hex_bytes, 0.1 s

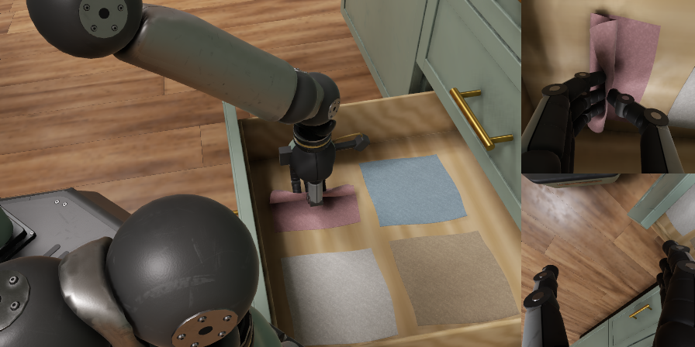R -55 450 133, 0 100 0, 60 0 80, 126, tips 0 -75 145, 23 74 147, 0 74 147, -23 74 147. L 43 694 575, 0 100 7, 12 7 -99, 0, tips 0 6 143, 23 -12 146, 0 -10 145, -23 -11 146. Camera 863, -5 74 67, 100 7 0

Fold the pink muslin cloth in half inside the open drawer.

80080080080080080000080080080080080080080080080080080080080483181C800800800FFF800800800800800800800800800800800800
